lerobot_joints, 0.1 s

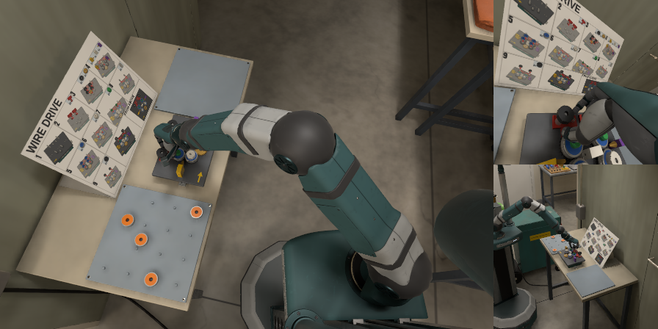R joints -53 48 94 0 16, 434 531 955, -11 13 -99, 77 64 0, 19, tips 15 23 124, 15 71 125, 6 44 74. Torso joints 728. Base. Camera 13 329 1827, 39 -5 -92, -1 -100 5
{"j1.pos": -52.7, "j2.pos": 47.9, "j3.pos": 93.5, "j4.pos": 0.4, "j5.pos": 16.0, "grip.pos": 20, "thumb_x.pos": 15.3, "thumb_y.pos": 22.8, "thumb_z.pos": 124.1, "index_x.pos": 15.3, "index_y.pos": 70.9, "index_z.pos": 124.9, "middle_x.pos": 6.3, "middle_y.pos": 43.5, "middle_z.pos": 74.2, "t1.pos": 728.3, "forward.pos": 0.0, "left.pos": 0.0, "turn_left.pos": 0.0}

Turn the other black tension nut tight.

{"j1.pos": -52.5, "j2.pos": 49.0, "j3.pos": 91.2, "j4.pos": 1.7, "j5.pos": 16.1, "grip.pos": 20, "thumb_x.pos": 15.2, "thumb_y.pos": 22.7, "thumb_z.pos": 124.1, "index_x.pos": 15.7, "index_y.pos": 71.3, "index_z.pos": 124.9, "middle_x.pos": 6.2, "middle_y.pos": 44.3, "middle_z.pos": 74.2, "t1.pos": 728.3, "forward.pos": 0.1, "left.pos": 0.0, "turn_left.pos": 0.0}
